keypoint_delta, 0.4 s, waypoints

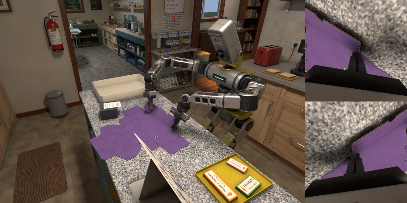R -19 645 1124, 4 95 -30, 36 -29 -88, 2. L 129 647 923, -27 95 13, 74 29 -61, 2. Base. Camera 1529, 0 47 88, 100 1 0

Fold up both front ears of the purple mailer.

R460510465586490550578497556 L460509455575490564579497557 B500500500
